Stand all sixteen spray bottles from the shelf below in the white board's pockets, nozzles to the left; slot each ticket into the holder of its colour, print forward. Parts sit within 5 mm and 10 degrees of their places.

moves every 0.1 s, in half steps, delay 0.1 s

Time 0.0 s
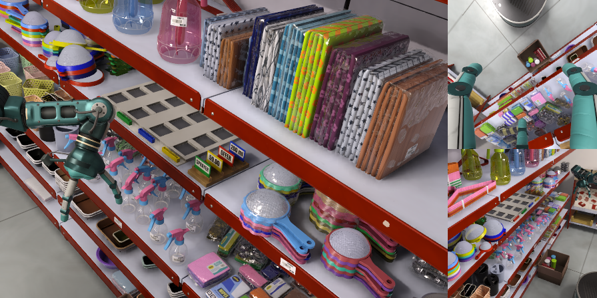C534 R433715499500600500544500590148t500416653i573542653m427542653e375656507

hold
R500502500
R500508500e500508500
R500516500e500518500
R500526500e500528500
R500534500e500536500
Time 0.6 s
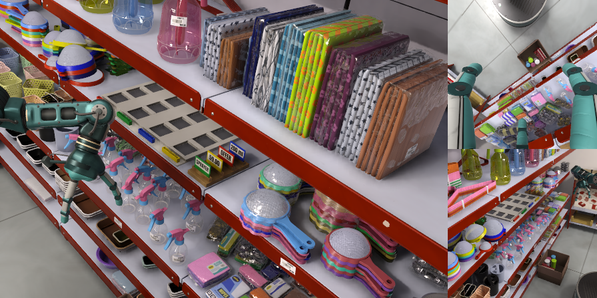C534 R433718499500600500544500590148t500416653i573542653m427542653e375659507

R500542500e500542500
R500548500e500544500
R500556500e500544500
R500554500e500544500
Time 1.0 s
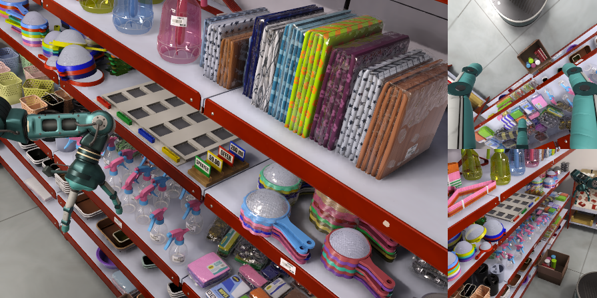C534 R433727499500600500544500590148t500416653i573542653m427542653e376668507

R500546500e500544500
R500540500e500544500
R500542500e500544500
R500544500e500544500
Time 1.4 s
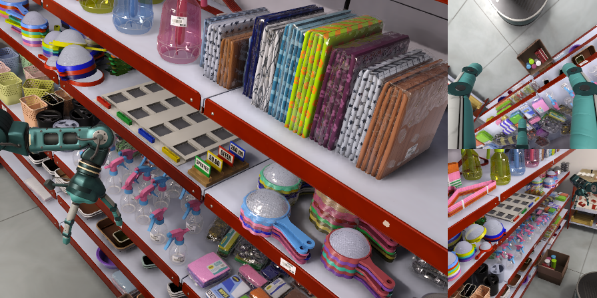C534 R433737499500600500544500590148t500416653i573542653m427542653e376677507

R500542500e500544500
R500542500e500544500
R499542502e500544500
R499544502e500544500
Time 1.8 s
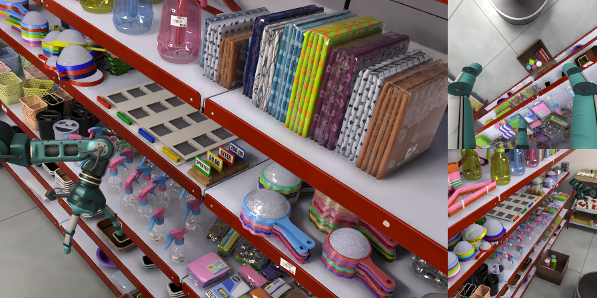C534 R433746499500600500544500590148t500416653i573542653m427542653e376686507

R500542500e500544500
R500544500e500544500
R500542500e500544500
R500544500e500544500
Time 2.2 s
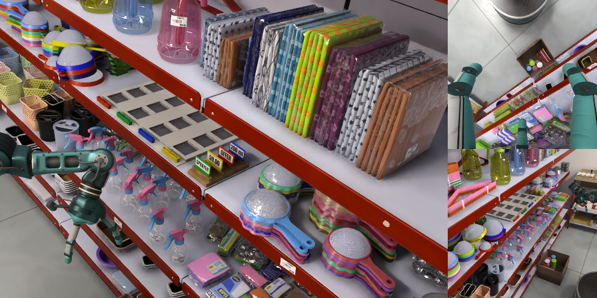C534 R433755499500600500544500590148t500416653i573542653m427542653e375695507

R500542500e500544500
R500544500e500544500
R500544500e500544500
R500544500e500544500
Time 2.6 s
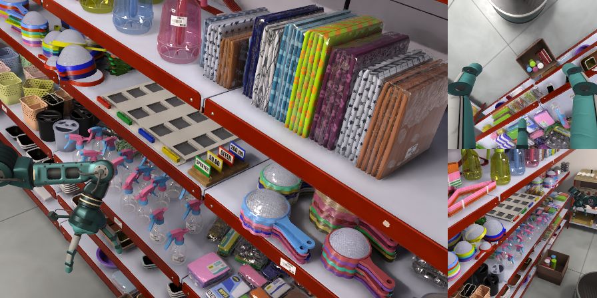C534 R433764499500600500544500590148t500416653i573542653m427542653e376704507

R500542500e500544500
R500544500e500544500
R500542500e500544500
R500544500e500544500
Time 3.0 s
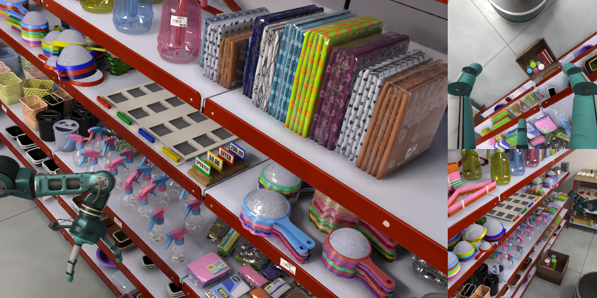C534 R433774499500600500544500590148t500416653i573542653m427542653e376713507

R500544500e500544500
R500544500e500544500
R500542500e500544500
R500538500e500544500
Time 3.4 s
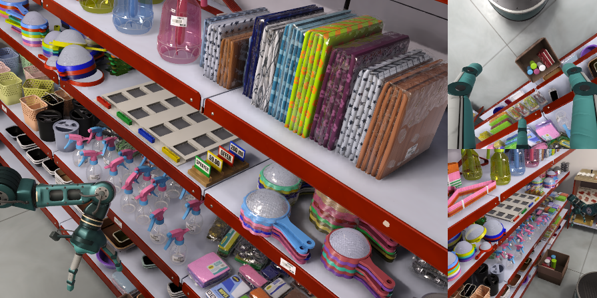C534 R433783499500600500544500590148t500416653i573542653m427542653e376723507

R500530500e500544500
R500522500e500532500
R497512500e500518500
R500504500
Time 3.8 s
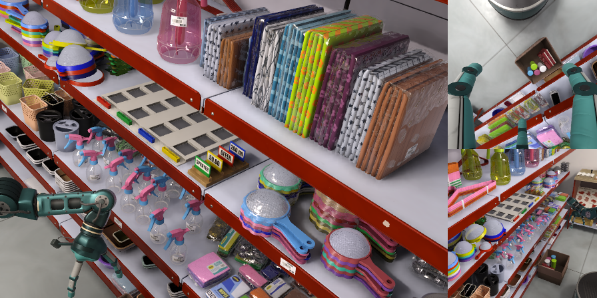C534 R433788499500600500544500590148t500416653i573542653m427542653e375729507

hold
R500502500
hold
hold
Rt500502499i497498499m504498500
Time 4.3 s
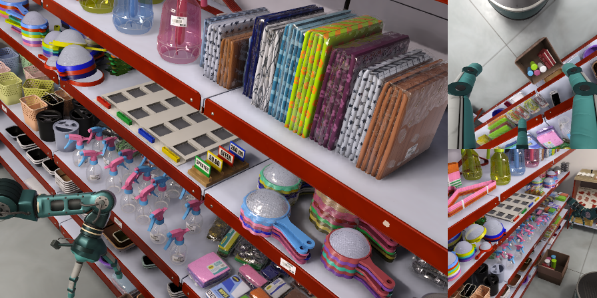C534 R433789499500600500544500590148t500416653i573542653m427542653e375729507

Rt500516505i497498500m517490505
Rt500521505i496498499m521488505
Rt500521504i494496500m520489504
Rm514492501
Rt500509500i496498500m510494499
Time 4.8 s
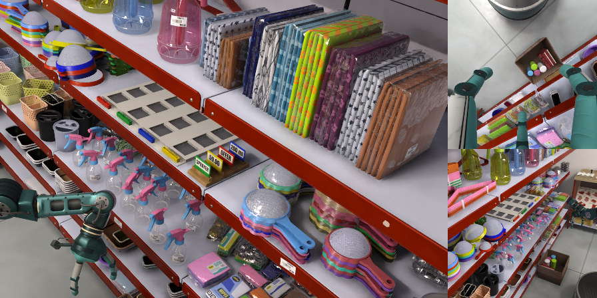C534 R433789499500600500544500590115t500438657i566538652m448530657e375729507

Rt500509499m508496498
Rt500509498m507496498
Rt500510497m507496497
Rt500511496m507496497
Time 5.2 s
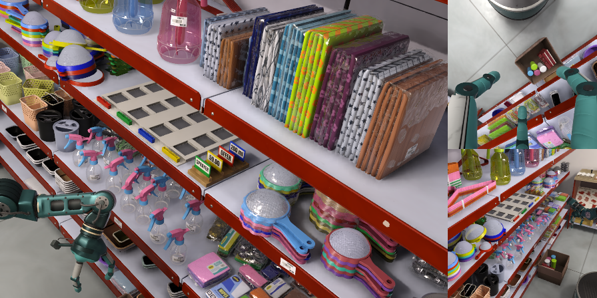C534 R433789499500600500544500590098t500449656i563537652m459524655e375729507

Rt500509497
hold
R499504502
R491518511500500490500
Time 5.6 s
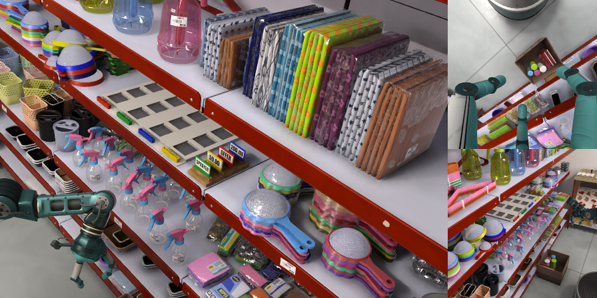C534 R433789499500600500544500590087t500459652i563537652m464521653e375729507

R480536525502498481500
R462552542504500472500
R447556555506504467500
R432548561510510465500
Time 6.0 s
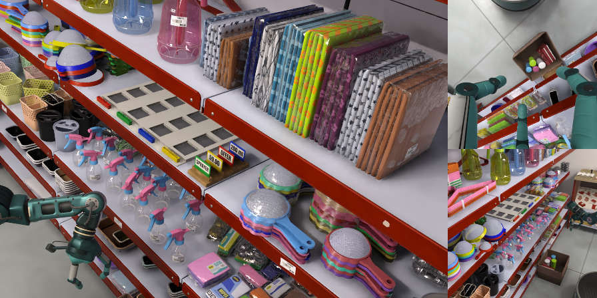C534 R429797505515599502543492590087t500460652i563537652m464521653e360743509

R420534562516514467500
R413520562519518469500
R408512562521520473500
R405504563523520475500
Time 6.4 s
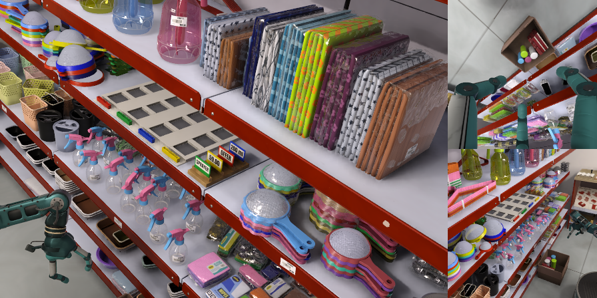C534 R412803519538592509549472583087t500460652i563537652m464521653e334754508

R405498563525520479500
R405492563526522483500
R405484560528522484500
R406478558528522487500
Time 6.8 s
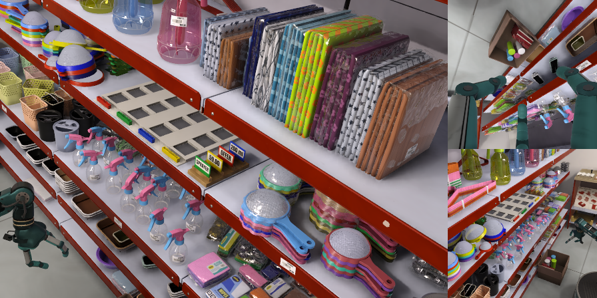C534 R393802532553583517555451568087t500460652i563537652m464521653e313757501

R406472558529520489500
R406466558528518494500
R407462557527518495500
R410458556528518497500
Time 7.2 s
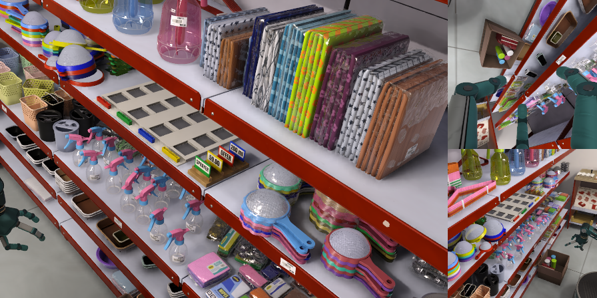C534 R373795543562575523559436549087t500460652i563537652m464521653e304756490

R411456555530516498500
R411454552528516499500
R409454551528514499500
R407454547531514499500
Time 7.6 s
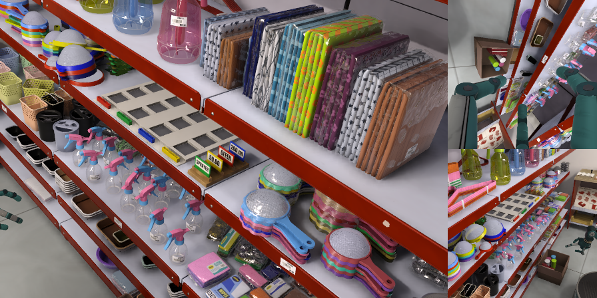C534 R354786554567568529563427527087t500460652i563537652m464521653e308755483

R405454540537512498500
R408458527540508498500
R412464515540504498500
R420470501540502501500
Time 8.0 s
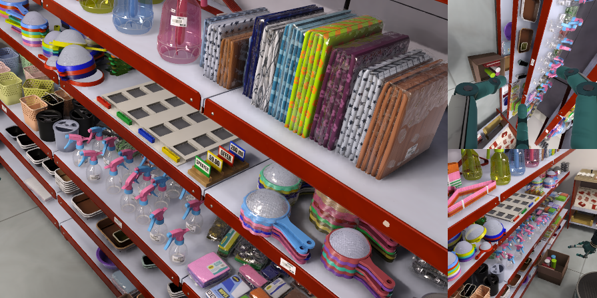C534 R335776561571559540563422503087t500460652i563537652m464521653e318754478

R427474493542498502500
R435476489540496504500
R437478489539492505500
R440478486538490510500
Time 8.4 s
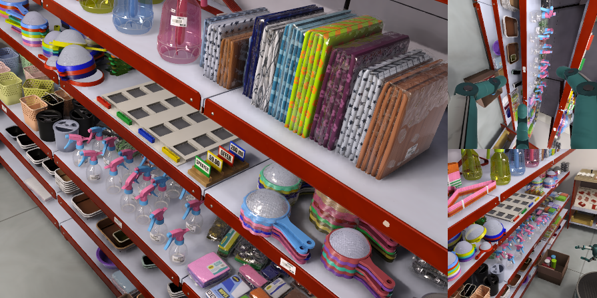C534 R321770560569546555564425482087t500460652i563537652m464521653e334751477

R441480484537490511500
R444480484536488513500
R447482484536488513500
R454484484533488513500
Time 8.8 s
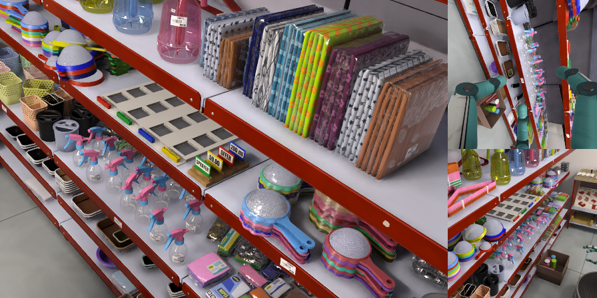C534 R308766557561534571572438469087t500460652i563537652m464521653e347749489

R458486485527488514500
R469490488520490510500
R477492490514494508500
R488496496508496503500
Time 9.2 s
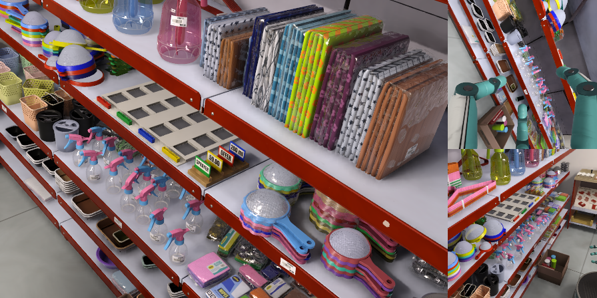C534 R300763555553525581579450464087t500460652i563537652m464521653e349749499

hold
hold
hold
B503500503
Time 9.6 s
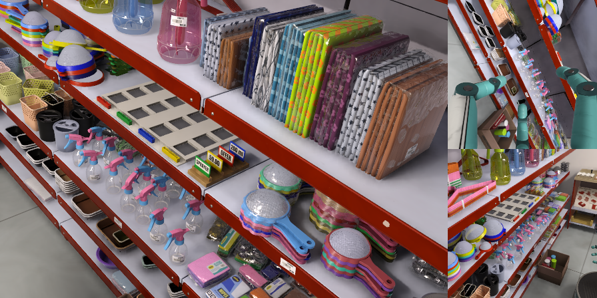C534 R299762554551524582580452464087t500460652i563537652m464521653e349749500

B511500511
B522500523
B534501535
B545502547
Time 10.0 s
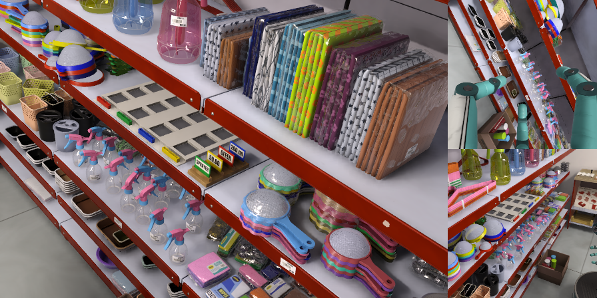C534 R299762561547524585582452469087t500460652i563537652m464521653e352749510

R500502503 B555503556
B561503562
B566504566
R498500501 B568504569
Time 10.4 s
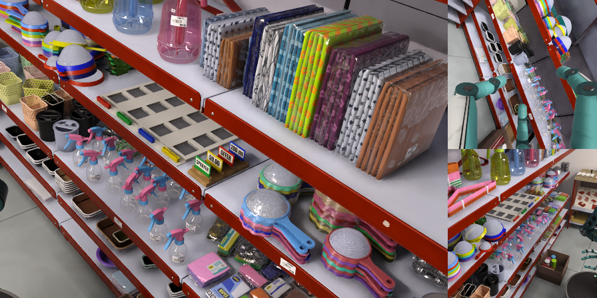C534 R294762582531524592586452484087t500460652i563537652m464521653e355749540

B569504569
B567504567
B563504564
B556503557
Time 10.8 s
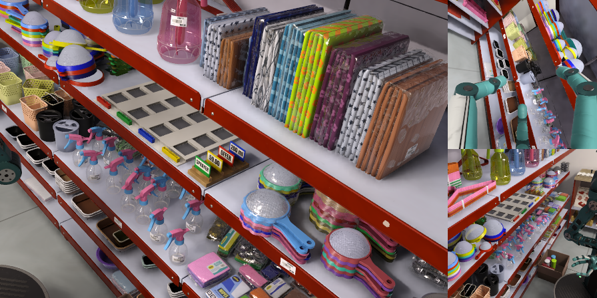C534 R284763604512524596588452501087t500460652i563537652m464521653e352749575

B548503547
B538502538
B527501526
B514501513
